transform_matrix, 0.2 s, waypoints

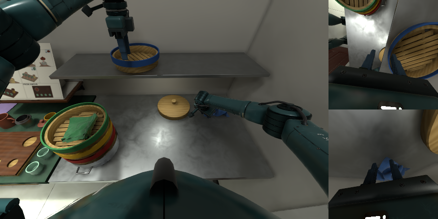R 616 -259 45, 31 -37 -88, 76 65 -1, 35. L 593 147 423, 1 0 -100, 100 1 1, 44. Base. Head 0 46. Camera 110 0 609, 70 0 -72, 0 -100 0
right matrix: -0.577 0.757 0.307 0.616 0.662 0.653 -0.368 -0.259 -0.479 -0.009 -0.878 0.045; gripper: 0.035
left matrix: -0.015 1.000 0.005 0.593 1.000 0.015 0.001 0.147 0.001 0.005 -1.000 0.423; gripper: 0.044
base: 0.000 0.000 0.000
head: -0.001 0.800

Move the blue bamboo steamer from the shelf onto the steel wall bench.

right matrix: -0.577 0.758 0.305 0.603 0.663 0.652 -0.368 -0.259 -0.478 -0.011 -0.878 0.045
base: 0.012 0.000 0.000
head: 0.002 0.798
